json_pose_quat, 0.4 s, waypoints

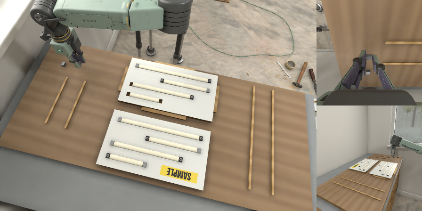R 635 -182 80, 1 0 -100, 100 8 1, 16. Base. Camera 971 246 737, -36 -9 -93, -31 95 3
{"arm": {"position": [0.635, -0.182, 0.080], "rotation": [0.004, 0.677, 0.736, 0.001], "gripper": 0.016}, "base": [0.000, 0.000, 0.000]}

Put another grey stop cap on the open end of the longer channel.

{"arm": {"position": [0.638, -0.031, 0.091], "rotation": [0.001, 0.677, 0.736, 0.000], "gripper": 0.000}}
